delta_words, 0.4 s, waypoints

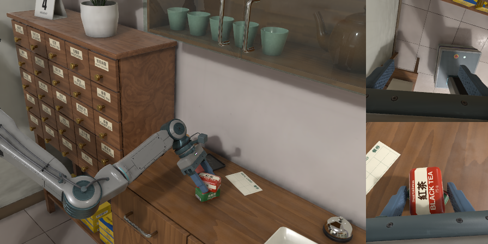R 104 739 1034, 58 77 -27, -42 -1 -91, 68. L -881 603 1641, 0 100 0, 82 0 -58, 110. Camera 797, 1 45 89, 100 -3 0

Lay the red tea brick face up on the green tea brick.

R left 21 up 50 away 10 tipaway 0 open 40 L right 0 tipaway 0
